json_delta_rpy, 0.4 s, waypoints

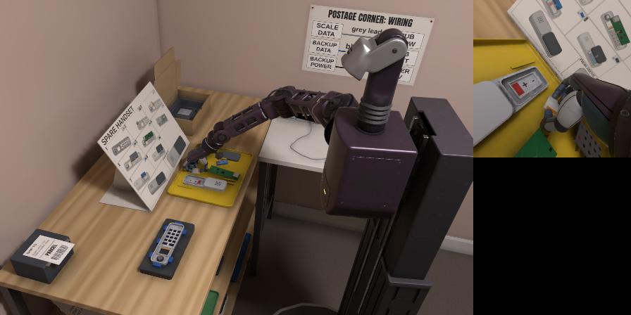R 515 -411 5, 0 0 -100, 100 9 0, 15, tips 14 20 90, 14 57 92, 5 37 62, -9 34 55, -18 33 50. Base. Camera 302 793 1003, 4 -80 -60, -100 -8 4

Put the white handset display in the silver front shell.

{"arm": {"position": {"x": -0.1, "y": 0.0, "z": -0.6}, "grip": 0.00, "thumb": {"thumb_x": -0.2, "thumb_y": 5.1, "thumb_z": -1.0}, "index": {"index_x": 1.0, "index_y": -4.7, "index_z": -1.5}, "middle": {"middle_x": 0.0, "middle_y": 0.0, "middle_z": -3.8}, "ring": {"ring_x": 0.0, "ring_y": 0.0, "ring_z": -2.4}, "little": {"little_x": 1.0, "little_y": 0.0, "little_z": -2.4}}, "base": {"forward": -0.1, "left": -0.2, "turn_left": 0.0}}
